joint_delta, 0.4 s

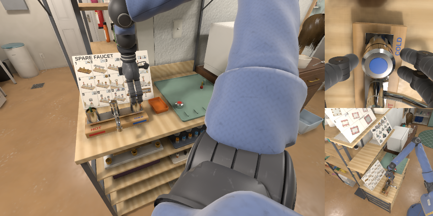R joints -11 128 10 126 -64 27 -7, 547 -493 138, 0 0 -100, -83 55 0, 60, tips 0 -42 176, 15 41 178, -15 40 178. Torso joints 552. Base. Head -56 37. Camera 102 -79 522, 44 -66 -61, -83 -56 0

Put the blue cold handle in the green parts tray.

R499500500499500499499489t500506500i500494500m500495500
